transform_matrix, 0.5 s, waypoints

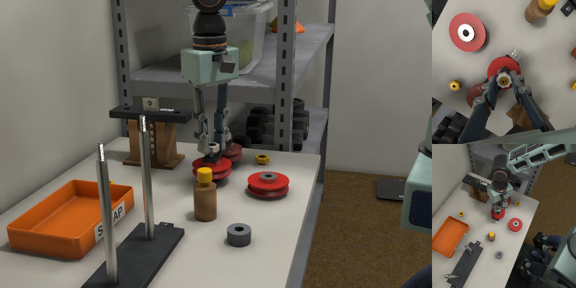R 477 78 89, 0 0 -100, 39 92 0, 28. Base. Camera 22 854 405, 47 -82 -34, -87 -49 -1
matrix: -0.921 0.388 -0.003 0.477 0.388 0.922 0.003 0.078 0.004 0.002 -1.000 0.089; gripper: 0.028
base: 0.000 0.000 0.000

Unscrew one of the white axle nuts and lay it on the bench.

matrix: -0.845 0.534 -0.003 0.474 0.534 0.845 0.005 0.074 0.005 0.003 -1.000 0.107; gripper: 0.020
